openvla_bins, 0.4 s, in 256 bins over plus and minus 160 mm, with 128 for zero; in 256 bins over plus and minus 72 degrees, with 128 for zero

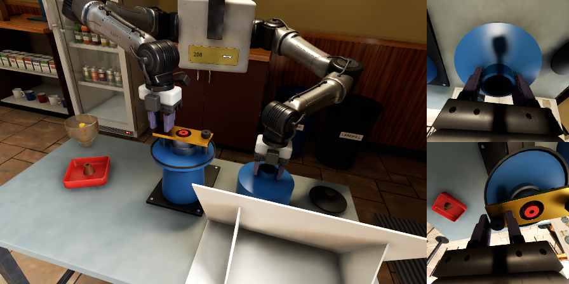R -138 -49 661, -6 84 54, 94 24 -26, 32. L 160 84 725, -7 84 54, 96 19 -18, 57. Camera 552, 6 -84 -54

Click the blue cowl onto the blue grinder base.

128 129 128 133 56 82 86 128 128 128 128 128 128 125
